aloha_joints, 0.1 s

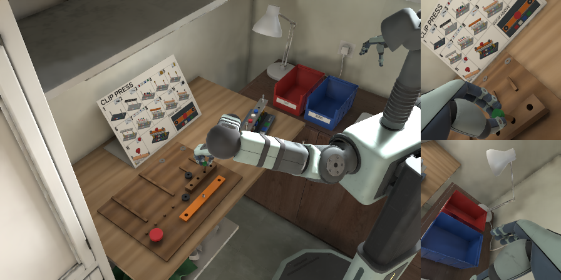R joints 171 67 44 117 79 -12 -45, 428 -348 318, 0 0 -100, 100 0 0, 81, tips 13 -10 103, 18 89 104, 3 90 105, -11 90 102. L joints 141 60 20 123 54 30 -8, 448 387 81, 1 -1 -100, -84 -54 0, 10, tips 13 -27 105, 20 -50 105, 5 -50 106, -8 -35 47. Torso joints 753. Base. Camera -394 822 1091, 64 -35 -69, -48 -88 0
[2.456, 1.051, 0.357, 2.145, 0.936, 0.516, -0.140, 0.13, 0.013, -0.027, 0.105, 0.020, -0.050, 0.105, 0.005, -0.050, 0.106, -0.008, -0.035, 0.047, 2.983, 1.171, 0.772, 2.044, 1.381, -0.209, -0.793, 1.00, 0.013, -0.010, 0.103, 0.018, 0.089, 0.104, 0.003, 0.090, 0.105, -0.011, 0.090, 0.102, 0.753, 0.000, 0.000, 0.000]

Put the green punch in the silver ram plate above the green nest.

[2.512, 0.979, 0.399, 2.165, 1.009, 0.432, -0.051, 0.00, 0.014, -0.041, 0.101, 0.019, -0.044, 0.103, 0.004, -0.042, 0.103, -0.008, -0.035, 0.047, 2.982, 1.171, 0.772, 2.042, 1.380, -0.209, -0.795, 1.00, 0.013, -0.010, 0.103, 0.018, 0.089, 0.104, 0.003, 0.090, 0.105, -0.011, 0.090, 0.102, 0.753, 0.000, 0.000, 0.000]
